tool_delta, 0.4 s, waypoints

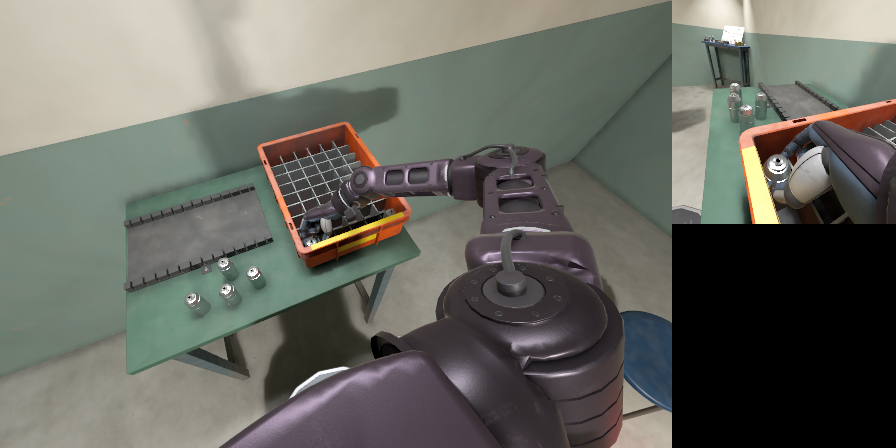R -57 586 339, -18 84 -52, -94 1 35, 17, tips 13 19 104, 14 60 105, 5 38 52, -8 36 47, -18 35 42. Base. Head -33 56. Camera 663, 0 83 56, 100 0 0

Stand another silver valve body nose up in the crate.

R500500501500500500504t500498500i500503500m500500500r500500500l500500500 B500500500 E501500
